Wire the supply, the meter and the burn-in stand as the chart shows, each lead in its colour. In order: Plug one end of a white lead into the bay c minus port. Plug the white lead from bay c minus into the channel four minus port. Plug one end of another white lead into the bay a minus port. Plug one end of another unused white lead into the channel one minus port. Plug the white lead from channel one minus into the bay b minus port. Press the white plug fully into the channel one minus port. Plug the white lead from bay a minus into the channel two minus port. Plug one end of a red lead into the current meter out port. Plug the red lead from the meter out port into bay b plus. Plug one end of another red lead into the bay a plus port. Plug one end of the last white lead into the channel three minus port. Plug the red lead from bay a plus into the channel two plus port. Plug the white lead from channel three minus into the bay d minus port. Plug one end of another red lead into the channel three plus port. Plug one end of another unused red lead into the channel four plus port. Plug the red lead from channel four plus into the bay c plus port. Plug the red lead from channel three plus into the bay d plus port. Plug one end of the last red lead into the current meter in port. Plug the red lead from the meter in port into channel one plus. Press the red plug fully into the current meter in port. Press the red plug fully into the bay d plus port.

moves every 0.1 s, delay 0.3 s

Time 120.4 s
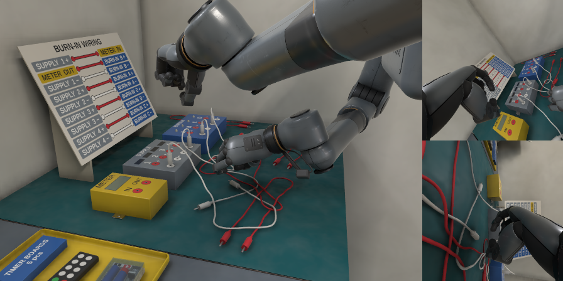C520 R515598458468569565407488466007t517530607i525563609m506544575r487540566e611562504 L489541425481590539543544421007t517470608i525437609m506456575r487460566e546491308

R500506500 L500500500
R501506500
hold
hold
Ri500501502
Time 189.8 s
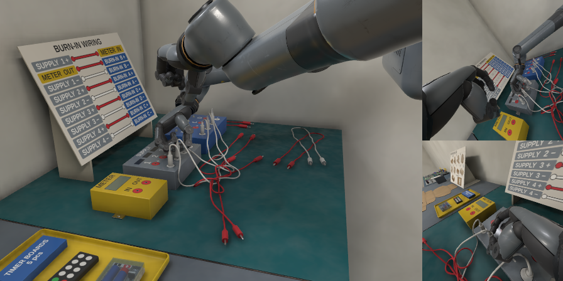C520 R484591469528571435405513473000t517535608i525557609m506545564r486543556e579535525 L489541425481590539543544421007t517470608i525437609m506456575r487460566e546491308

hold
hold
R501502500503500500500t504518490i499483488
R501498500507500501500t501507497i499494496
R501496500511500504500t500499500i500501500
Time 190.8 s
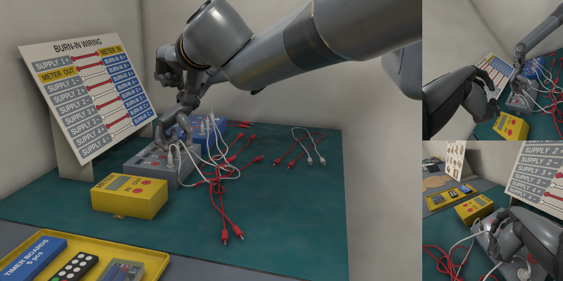C520 R484589470522584451404510475002t517533608i525558609m506545564r486543556e581532529 L489541425481590539543544421007t517470608i525437609m506456575r487460566e546491308

R501495499515500507500t501500500m500500506r500499505
R501495499515500507500m500500506r500499505
R501497498514500507500m500500506r500499506
R500499498514500507500m500500505r500499505
R500500498514500507500m500500504r500499504
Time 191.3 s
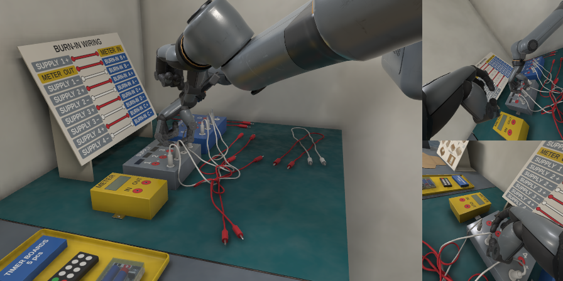C520 R484586470509596475403503477004t517532608i525561609m506544569r487542561e583531531 L489541425481590539543544421007t517470608i525437609m506456575r487460566e546491308

R500500500513500506500m500500502
R501500500508500504500
R501500500504500502500
hold
hold
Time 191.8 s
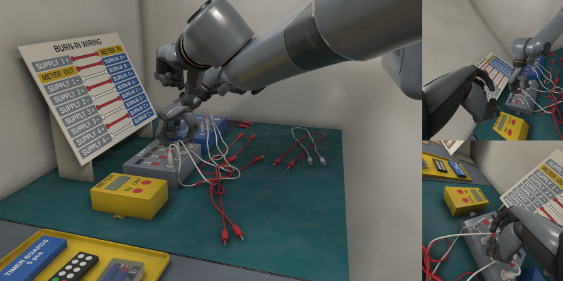C520 R483586470497600497403496477004t517532608i525561609m506544575r487540566e583533530 L489541425481590539543544421007t517470608i525437609m506456575r487460566e546491308

hold
R499500499t500502500i500498500
R499500497t501506498i500494497m500500499r500500499
R500500497t500502500i500498500m500500501r500500501
Rt500503498i500496498m500499500r500500501
R500501500t501510495i499490495m500500498r500500498
R500504500t503517490i499484489m500500497
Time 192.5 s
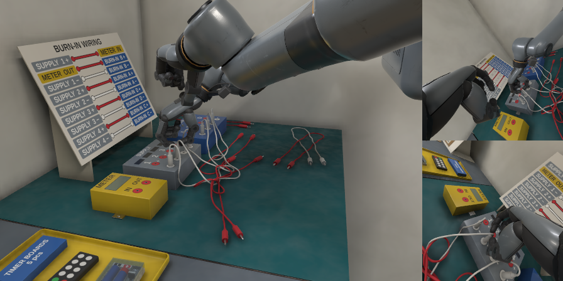C520 R483586469497600498403496477000t518535607i525557608m506544574r487540566e583534529 L489541425481590539543544421007t517470608i525437609m506456575r487460566e546491308

R500507501t502515493i499487492m500500497r500500497
R500510501t501511496i499490495m500500497r500500497
R501513502t501508497i499492496m500500497r500500497
R501515503m500500497r500500497
R501516503t502507498i499492496m500500497r500500497
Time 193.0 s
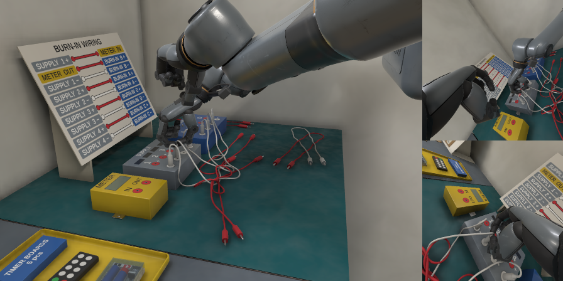C520 R483586469496600498403495477000t517537606i525555607m506544572r487540564e582534529 L489541425481590540543544421007t517470608i525437609m506456575r487460566e546491308

R501518503m500500497
R501519502t502509498i499491496m500500497r500501497 L498501501
R501520502t502511497i499489494m500500497
R501521503t503513496i499487493
R502522503t503514495i499486492m500501498r500501499
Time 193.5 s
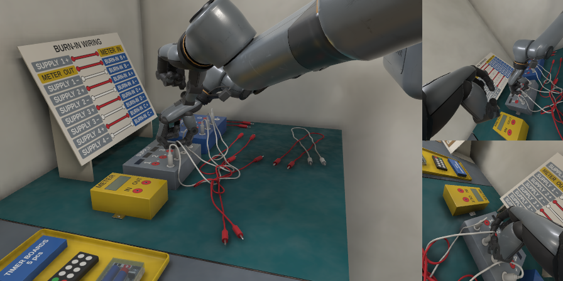C520 R483587469495600498403494477000t517537605i525556608m506544567r487540559e583535528 L490541424481590540543544421007t517470608i525437609m506456575r487460566e546491308

R502522503t504516495i499484492
Rt504517494i499484491r500501499
Ri499483490
Ri499485491
Rt504516494i499486492
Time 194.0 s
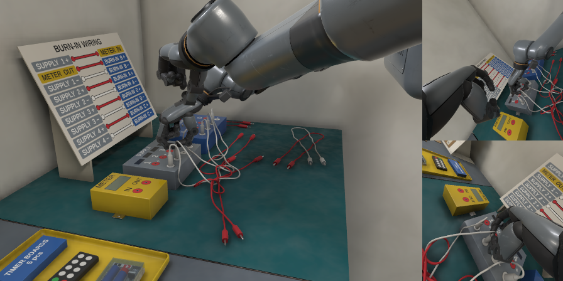C520 R483588469494600498403494477000t516538603i525555606m506545563r487542557e583535528 L490541424481590540543544421007t517470608i525437609m506456575r487460566e546491308

R499515501t504514496i499488494m500500501r500500501
R500512501t503505500i500496498m500499505r500499504
R501508501t502496503i501505502m500499509r500499505
R501505501t502492504i501509503m500501507r500497507
R501501502t502490504i501510503m500500506r500499507
R500498502t500489505i501510504m500500504
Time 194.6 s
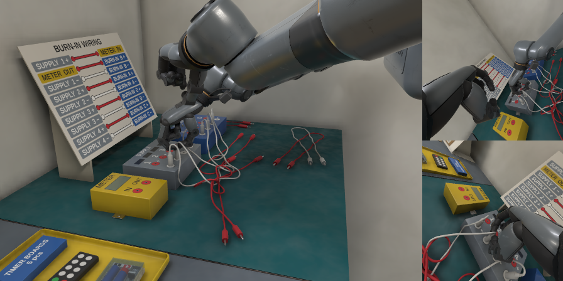C520 R483589470495600498403495477000t516538604i525555606m506544567r487542559e583535528 L490541425481590540543544421007t517470608i525437609m506456575r487460566e546491308

R498493504t500497501i501510504
R496486506i501509504
R497484511501501501500t499502499i500504501
R500486517503504501500i500497499
R505491525506507502500t500501500
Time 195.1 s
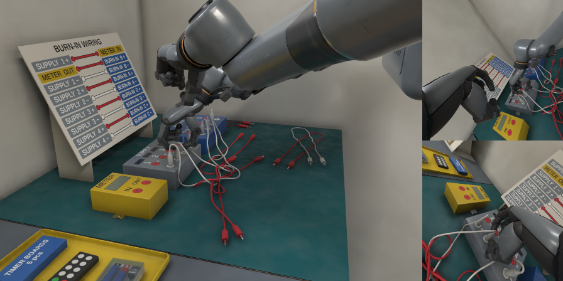C520 R483586471496600498403496477010t518528608i526565610m506544575r487540567e583533530 L489541425481590539543544421007t517470608i525437609m506456575r487460566e546491308

R511499533509510503500i500497499
R516506539511513503500
R519508541512514503500
R521508541512514503500e523500508
R524508540512515503500e522498508
